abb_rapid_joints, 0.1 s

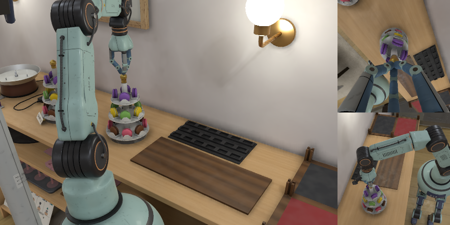R joints 64 18 81 9 77 85, 236 -451 1148, 2 -1 -100, -87 -49 -1, 0, tips 0 -7 147, 7 4 147, -7 4 147. Torso joints 263. Base. Camera -681 469 1656, 53 -70 -48, -80 -59 -1
MoveAbsJ [64.4,17.9,81.1,8.5,76.6,84.9], vmax, fine, tool0;
g_MoveTo 0.0;
Set_thumb [0.0,-7.0,146.8];
Set_index [7.0,3.9,146.8];
Set_middle [-6.5,3.8,146.8];
Set_torso [262.9];
Set_base [0.0,0.0,0.0];

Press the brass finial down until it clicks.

MoveAbsJ [64.3,18.4,81.6,8.6,75.7,84.8], vmax, fine, tool0;
Set_thumb [0.0,-3.2,144.9];
Set_index [2.4,1.2,144.2];
Set_middle [-1.9,0.9,144.2];
